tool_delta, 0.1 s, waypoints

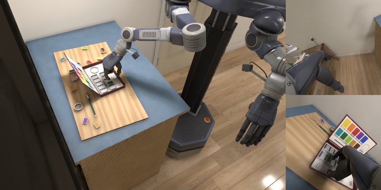R -90 821 807, 6 100 4, -85 7 -52, 22, tips 15 21 124, 15 72 125, 7 43 74, -10 40 66, -21 39 60. L 402 630 407, 0 100 0, 51 0 86, 96, tips 15 12 123, 21 -106 124, 4 -106 125, -13 -107 122, -28 -104 102. Base. Camera 877, 6 76 64, 100 -8 0

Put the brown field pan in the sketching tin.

R484497494500500500501t500501500i500500500m499500499r500500500l500500500 L500500500500500500500 B500500500
